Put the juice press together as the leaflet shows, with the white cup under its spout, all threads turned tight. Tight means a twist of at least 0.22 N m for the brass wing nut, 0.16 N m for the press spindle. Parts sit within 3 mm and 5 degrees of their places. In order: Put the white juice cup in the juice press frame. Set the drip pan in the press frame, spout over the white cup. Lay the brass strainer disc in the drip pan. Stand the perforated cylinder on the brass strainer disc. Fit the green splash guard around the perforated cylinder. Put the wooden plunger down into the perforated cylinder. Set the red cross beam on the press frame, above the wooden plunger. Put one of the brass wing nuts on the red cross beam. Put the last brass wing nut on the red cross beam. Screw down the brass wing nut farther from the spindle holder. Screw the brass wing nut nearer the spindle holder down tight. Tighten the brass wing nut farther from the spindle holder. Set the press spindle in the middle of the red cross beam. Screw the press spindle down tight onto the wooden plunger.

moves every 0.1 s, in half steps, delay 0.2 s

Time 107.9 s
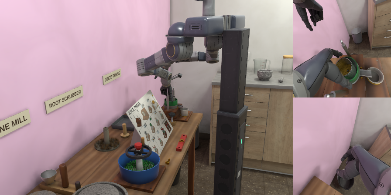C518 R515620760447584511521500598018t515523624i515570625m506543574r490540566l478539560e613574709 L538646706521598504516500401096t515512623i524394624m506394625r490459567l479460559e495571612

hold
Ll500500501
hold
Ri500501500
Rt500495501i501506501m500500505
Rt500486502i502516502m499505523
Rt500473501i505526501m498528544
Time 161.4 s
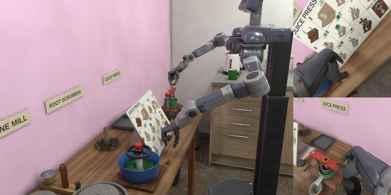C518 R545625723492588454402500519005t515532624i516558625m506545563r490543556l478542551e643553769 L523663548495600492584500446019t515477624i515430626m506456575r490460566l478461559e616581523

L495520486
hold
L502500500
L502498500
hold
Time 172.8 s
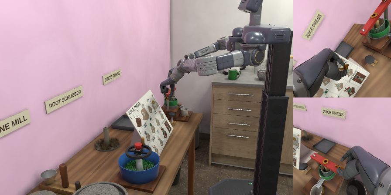C518 R545623725486584448402495518015t515526624i515568625m507544574r490540566l479539559e650560770 L529625649493599490578500437006t515470624i516441626m507456566r490458559l479459553e566560563

L512496606500502502500e478508599
L510502602e485510599
L509508592502502500500e493512591
L508508576t501494499i500506498e498508578
L507504554t501492498m500500499
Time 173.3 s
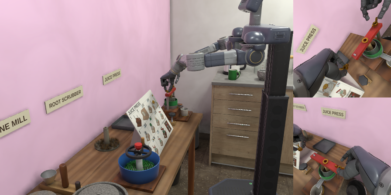C518 R545623725486584448402495518015t515526624i515568625m507544574r490540566l479539559e650560770 L531624678492599490577499436006t515470624i516441626m507456566r490458559l479459553e561562589

L504502530500502502500t501494498r500500499l500500499
L503500510t501495499i501504499
Lm500500501r500501500l500500501
hold
Lr500500501
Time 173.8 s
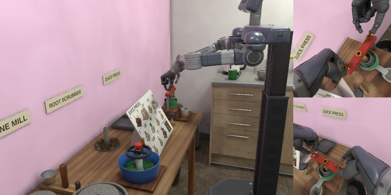C518 R545623725486584448402495518015t515526624i515568625m507544574r490540566l479539559e650560770 L532625689492599490576500435006t516469624i516441626m507456565r490458558l479459552e561563598

L502498498
hold
L502498496
hold
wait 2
L502502496502500502500
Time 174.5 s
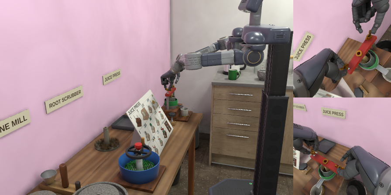C518 R545623725486584448402495518015t515526624i515568625m507544574r490540566l479539559e650560770 L532625688492599490576500435006t516469624i516441626m507456566r490458559l478459554e561563597

L502506494
L500510494502500504500
L500510494502500504500
L502508496
L502506496
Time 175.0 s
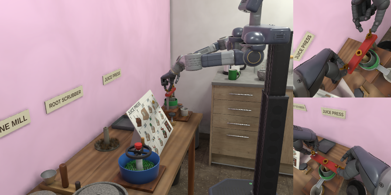C518 R545623725486584448402495518015t515526624i515568625m507544574r490540566l479539559e650560770 L532627688490599492576502435006t516469624i516441626m507456566r490458559l478459554e561564596

L502508498
L502508498
Lt500495499i501507498
Lt500494499
Lt501493498i501508497l500500499
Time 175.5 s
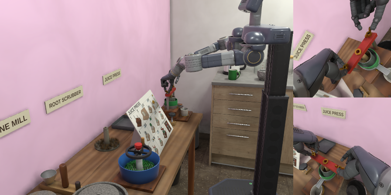C518 R545623725486584448402495518015t515526624i515568625m507544574r490540566l479539559e650560770 L531629688490599492576503435004t515468624i516442625m507456566r490458559l478459553e561565596

Lt501492498i501509497m500500499r499500499
Lt501494499i501507498r500500499
Lt500498500i500502500
Lt500501500i500499500m500500501r500500501l500500501
Lt500502500i500498500m500500501r500500501
Lt500504500i500497500
Lt500505500i500496500
Lt500505500i499492500m500500502r500500502l500500502
Lt500502500i499494500r500500503
Lr500499503
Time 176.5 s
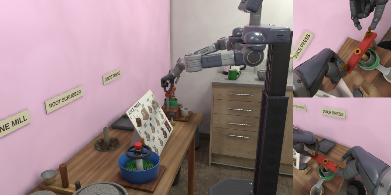C518 R545623725486584448402495518015t515526624i515568625m507544574r490540566l479539559e650560770 L532629688490599492576503435011t515473625i516437626m507456567r490458559l478459554e561565596

Lm500500502r500500502l500500502
L500496498r500500502
L502482498m499500502
L504466498m499500502r500500502l501500501e498480500
L504462498m500500502e498478500
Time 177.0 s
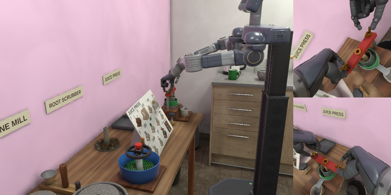C518 R545623725486584448402495518015t515526624i515568625m507544574r490540566l479539559e650560770 L531628688490599492576503435015t515474625i515432626m507456570r490458563l478459557e561565596

L502470498m500500502r500501501e500484498
L502482498m500500502r500501501l500501501
Lm500500502
Lm500500502r500501501
hold
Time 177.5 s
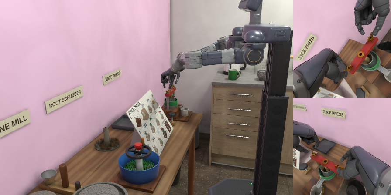C518 R545623725486584448402495518015t515526624i515568625m507544574r490540566l479539559e650560770 L532621688490599492576503435015t515474625i515432626m506456573r490459565l478460558e561561596

Ri500501500 Ll501501501
Rt515505500i499513501m499499504r500500501
Rt540524492i501537497m498509530r499500517l500499504
Rt550544477i506559484m496551551r496527548l496507529
Rt537558461i509556477m497596532r491578546l488542544
Rt503559455i508536479m500596501r493598517l478576525
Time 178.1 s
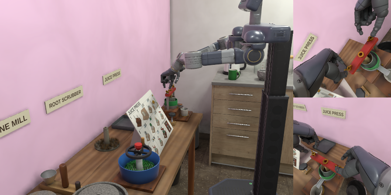C518 R545623725486584448402495518016t542538622i515592625m505545593r490539576l479538562e650560770 L532621688490599492576503435015t515474625i515432626m506456574r490460566l479461560e561561596

Rt489538470i506515488r496576488l483575498
Rt491516488i504506494l494537490
Rt499498502i499493506m500501499r500510491l500510493
Rt498485510i492464523m499458518r501482511l501494505
Rt488472513i490430526m500411503r504429513l506466512
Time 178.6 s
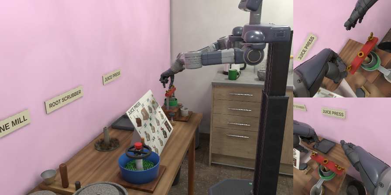C518 R545623725486584448402495518027t560601576i526640601m504648608r483640603l459615592e650560770 L532621688490599492576503435015t515474625i515432626m506456574r490460566l479461560e561561596

Rt475461507i494422515m502405467r507403481l515431494
Rt468458496i500442501m502439453r506424454l517432466
Rt475469495i502470496r504468452l507459459
Rt486485494i501491498l505489474
Rt493494497i500496499m501499494r500500492l504500493
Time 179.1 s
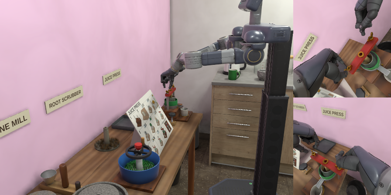C518 R545623725486584448402495518000t532556585i517553626m506545584r489541581l472541579e650560770 L532621688490599492576503435015t515474625i515432626m506456574r490460566l479461560e561561596

R502498498502500500500t498498498i500497499m501500495r500500497l501500495 L502498496502498500500
R500498496508500502500t498499499l501501496 L499494484504492498500
R498498494516498503500t499499498 L498490472508488496500
R498498494524498505500 L496488464510484493500
R500498492526498505500t499500499e462430492 L494488458512478493500
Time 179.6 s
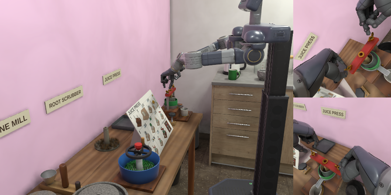C518 R545623725485586451402493518000t522545582i517548625m507543574r490540566l478538560e648555770 L531621686491599494578503438015t515474625i515432626m506456574r490460566l479461560e561561593

R499498490528498506500e482482497 L496486456514476491500
R499498490533498508500e502540504 L496484456516474491500
R498498494537498510500 L496486456516470491500
R498498496539498510500 L496486458516470491500e506504462
R496502494535498510500 L496486458518470493500
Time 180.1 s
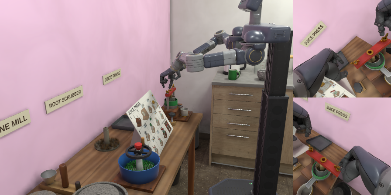C518 R544623724480596479402482512000t521544581i517548625m507543574r490540566l478539560e645554770 L530617675499600507591503460015t515474625i515432626m506456574r490460566l479461560e562563581

R496506492531498508500 L496488458518470495500
R496516494522498507500 L496490460520470495500
R500528496 L498488462520470495500
R502528498504500502500 L498488464518470497500e512516465
L498488464518470499500e512512469
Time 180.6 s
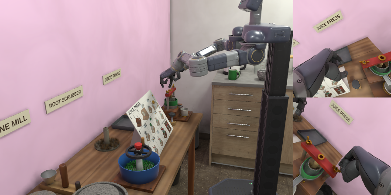C518 R542626724474597501404474505000t521544581i517548625m507543574r490540566l478539560e643566769 L528614666501597523599503485015t515474625i515432626m506456574r490460566l479461560e565567570

L500490462520470499500e514514469
L500488460520470499500
L498488456518470501500
L497486452518470501500
L497486450518472503500
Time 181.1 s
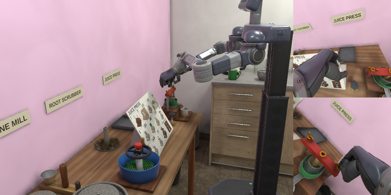C518 R542629724474596502404474505000t521544581i517548625m507543574r490540566l478539560e643568768 L527611657493592539599502514015t515474625i515432626m506456574r490460566l479461560e569572561

L497484450516474503500e524518463
L498486456514478503500e520510471
L498490466510484501500
R502500498 L501494478504492502500
hold
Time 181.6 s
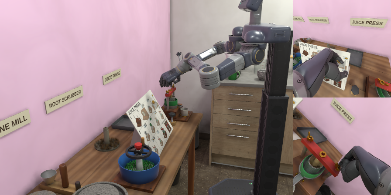C518 R542628724474596502404474505000t521544581i517548625m507543574r490540566l478539560e643568768 L525607645480584550593500537015t515474625i515432626m506456574r490460566l479461560e575576552

L502498498500500500500
hold
Ri500499500
R504498502i500498499
R507498510
R513498515i500499500
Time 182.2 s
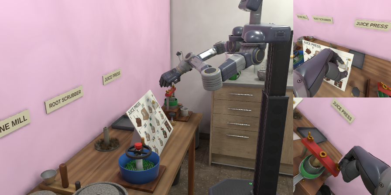C518 R542629724474596502404474505000t521544581i517548625m507543574r490540566l478539560e643568768 L525606643479584550592500539015t515474625i515432626m506456574r490460566l479461560e576576552

R519500517
R527498511i500501500
R532498498
R531498488e516498501
R525498477e504502500
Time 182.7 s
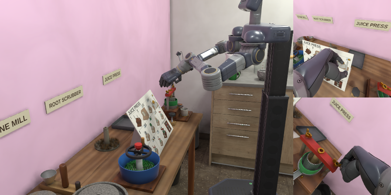C518 R546629728474596502404474505000t521544581i517549625m507543574r490540566l478539560e649567769 L525606643479584550592500539015t515474625i515432626m506456574r490460566l479461560e576576552

R514498467i500499500e494514498
R502500464i500501500 L502500498
R488500467
R476498473
R471498484i500502501
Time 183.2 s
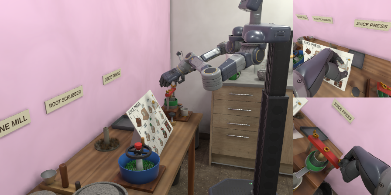C518 R550629722474596502404474505000t521544581i518546624m507543574r490540566l478539560e648570768 L525606643479584550592500539015t515474625i515432626m506456574r490460566l479461560e575577552

R470498500
R475498513500500500500i499502501
R481498525i499504501
R492498531i499506502
R504500536i499507502
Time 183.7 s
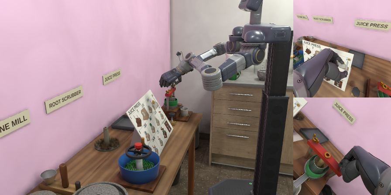C518 R543629721474597501403474505000t521544581i518543623m507543574r490540566l478539560e642569768 L525607643479584550592500539015t515474625i515432626m506456574r490460566l479461560e576577552

R518500533i499506502
R529500522i499505502e526484505
R533500510i499506502e524490503
R532498496i499501500
R527498482i500498499
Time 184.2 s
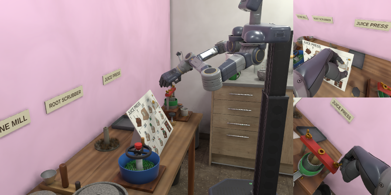C518 R546629728474597501404474505000t521544581i516555627m507543574r490540566l478539560e648566769 L525607643479584550592500539015t515474625i515432626m506456574r490460566l479461560e576577552

R520500471i500495499
R510500463i500495499
R498498456i501494498
R483500453i501494498
R470500458i501495498
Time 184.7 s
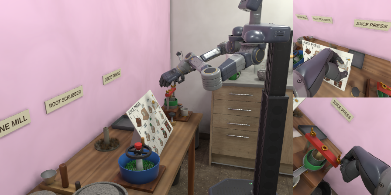C518 R550629726474597503404474507000t521544581i516552626m507543574r490540566l478539560e650570769 L525606644479584550592500539015t515474625i515432626m506456574r490460566l479461560e575577552

R465500486i500499500
R470500506
R479498521
R490498531
R500498532i499503501e506482504
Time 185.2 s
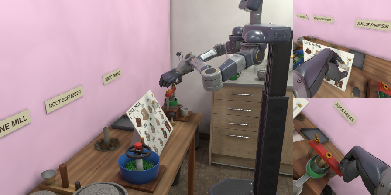C518 R543629720474597501403474505000t521544581i518543623m507543574r490540566l478539560e642571768 L525607642479584550592500539015t515474625i515432626m506456574r490460566l479461560e576577551

R512500531i499504501e516480505
R522500527i499503501
R531500516i499503501
R536500504
R536500490i500499500
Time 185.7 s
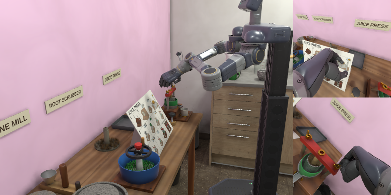C518 R544629727474597501404474505000t521544581i517549625m507543574r490540566l478539560e648567769 L525607643479584550592500539015t515474625i515432626m506456574r490460566l479461560e576577552

R527500478
R516500467
R504500460
R490500457i500496499
R478500459i500497499
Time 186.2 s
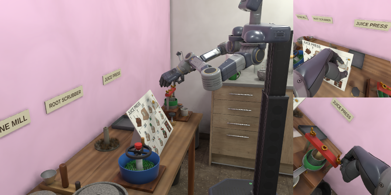C518 R550629726474597503404474506000t521544581i517551626m507543574r490540566l478539560e651571768 L525606644479584550592500539015t515474625i515432626m506456574r490460566l479461560e575577552

R471498478
R470500496i500501500e466492498
R475500511
R483498525
R492498531i499505502
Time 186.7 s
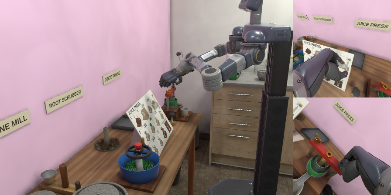C518 R544630720474597502404474505000t521544580i518544623m507543574r490540566l478539560e642571768 L525607643479584550592500539015t515474625i515432626m506456574r490460566l479461560e576577552

R504498532i499506502
R518500531
R527500523
R535500512i499503501
R536500500
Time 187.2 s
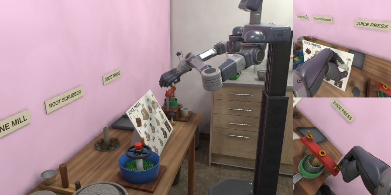C518 R543629727474597501404474505000t521544581i517548625m507543574r490540566l478539560e647569769 L525607643479584550592500539015t515474625i515432626m506456574r490460566l479461560e576577552

R531500484i500499500
R523500473i500498499
R512500465i501494498e488512497
R500500458i501493498
R487500453
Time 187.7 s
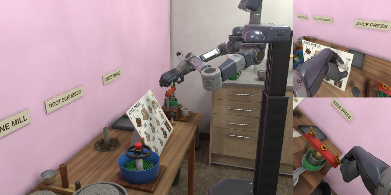C518 R550630726474597503404474506000t521544581i516553626m507543574r490540566l478539560e651571768 L525606643479584550592500539015t515474625i515432626m506456574r490460566l479461560e575576552

R475500455i499500500
R467500482i499500500
R470500502i499502501
R479500519i499503501
R490498529
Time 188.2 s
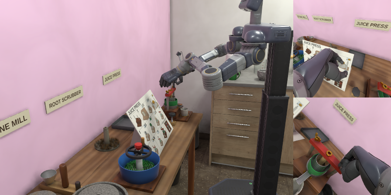C518 R544630719474597501404474505000t521544581i518544623m507543574r490540566l478539560e643573767 L525607642479584550592500539015t515474625i515432626m506456574r490460566l479461560e576577551

R500498532
R510498532i499503501
R522500527i499503501
R529500516i499503501e526488505
R532500504
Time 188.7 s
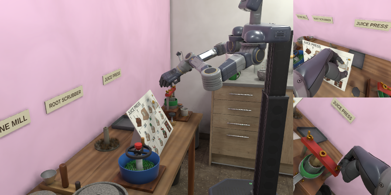C518 R543630726474597501404474505000t521544581i517548624m507543574r490540566l478539560e646570768 L525607643479584550592500539015t515474625i515432626m506456574r490460566l479461560e576576552

R530500494
R521500489i500497499
R515500489i501495499
Ri501492498
R510500491i501490498
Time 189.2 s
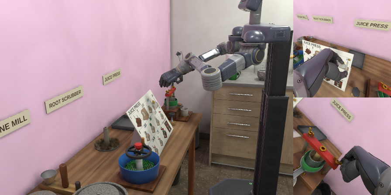C518 R548630727474596502404474505000t521544581i515558627m507543574r490540566l478539560e651570769 L525607643479584550592500539015t515474625i515432626m506456574r490460566l479461560e575577552

Ri502488497
Ri502487496
Ri502486496
Ri502485496
R504500494i503483495
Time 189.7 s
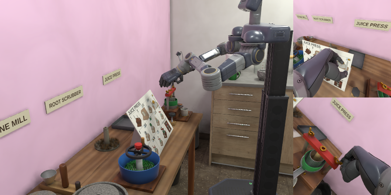C518 R548630727474597502404474505000t521544581i516558627m507543574r490540566l478539560e651570769 L525607643479584550592500539015t515474625i515432626m506456574r490460566l479461560e576577552

R496500500
R492500500i503484495
R490500499i503483494
R492488492i502486494
R497468486
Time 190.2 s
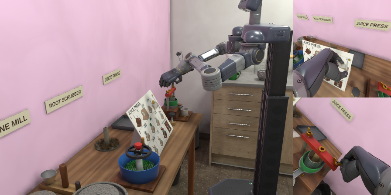C518 R545630728474597502404474505000t521544581i518548625m507543574r490540566l478539560e648569769 L525607643479584550592500539015t515474625i515432626m506456574r490460566l479461560e576577552

R492456466e468472502
R483456439e442482495
R471466417i499501500e419500487
R467480406i499505502e406516475
R465494404e402524465
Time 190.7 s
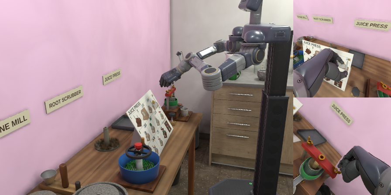C518 R541621719474597501404474505000t521544580i520538621m507543574r490540566l478539560e636565768 L525606643479584550592500539015t515474625i515432626m506456574r490460566l479461560e576577552

R465502404i499505502e403528457
R469512414e415528455
R476524431i499502501e436528458
R486534457
R495536482i500501501
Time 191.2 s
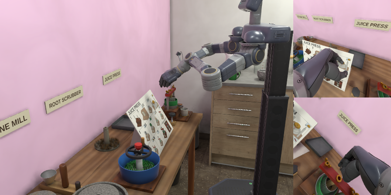C518 R531622695474597502404474505000t521544581i518545623m507543574r490540566l478539560e613572757 L525607643479584550592500539015t515474625i515432626m506456574r490460566l479461560e575577552

R502526496i500502501
R504510500
R504504500i500501500
hold
hold
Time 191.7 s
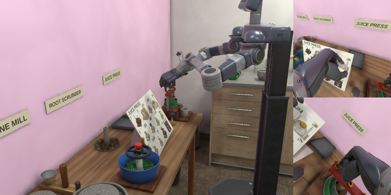C518 R530628691474597502404474505000t521544581i517549625m507543574r490540566l478539560e612577755 L525607643479584550592500539015t515474625i515432626m506456574r490460566l479461560e575577552

R508498506i499501500
R517500509
R525500509
R528498502
R530498490i499502501e504500502
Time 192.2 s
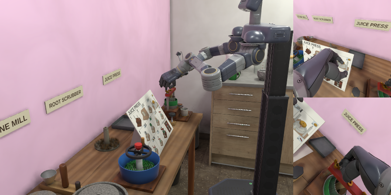C518 R532629692474597502404474505000t521544581i517548624m507543574r490540566l478539560e615577756 L525607643479584550592500539015t515474625i515432626m506456574r490460566l479461560e576577552

R527500480
R516500471i499500500
R506498464i500498499
R492498458i500498499
R478500469
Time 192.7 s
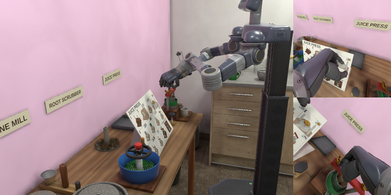C518 R537629690474597502404474506000t521544581i517549625m507543574r490540566l478539560e614579755 L525606643479584550592500539015t515474625i515432626m506456574r490460566l479461560e575577552

R471500484i500499500
R470500498500500500500e481492489
R473498514e492488498
R479498525i499504501e502490506
R490498533i499505502e513492513
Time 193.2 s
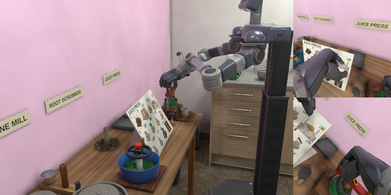C518 R531629684474597501403474505000t521544581i518543623m507543574r490540566l478539560e608578752 L525607643479584550592500539015t515474625i515432626m506456574r490460566l479461560e576577552

R502498534
R516500531i499504501
R526500527i499504501
R533500514
R536500502i499503501
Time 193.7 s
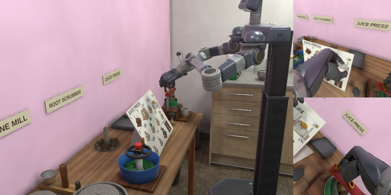C518 R530629691474597501404474505000t521544581i517549625m507543574r490540566l478539560e614577756 L525607642479584550592500539015t515474625i515432626m506456574r490460566l479461560e575577552

R533500486
R525500475i500499500e492504492
R512500465i500498499e479504485
R502500458i501494498e471506480
R489500455i501495499
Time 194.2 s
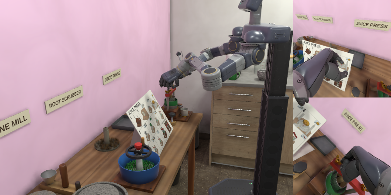C518 R537629691474597502404474506000t521544581i516553626m507543574r490540566l478539560e615578756 L525606643479584550592500539015t515474625i515432626m506456574r490460566l479461560e575576552

R477502457
R469500484i500499500
R470500504i499502501
R477498519i499502501
R486498529i499503501
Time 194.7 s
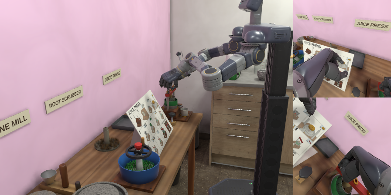C518 R531629684474597502403474505000t521544581i518544623m507543574r490540566l478539560e609579752 L525607642479584550592500539015t515474625i515432626m506456574r490460566l479461560e576577551

R498498534i499504501e515488515
R508498534i499505502
R520500527
R531500520
R536500508i500501500
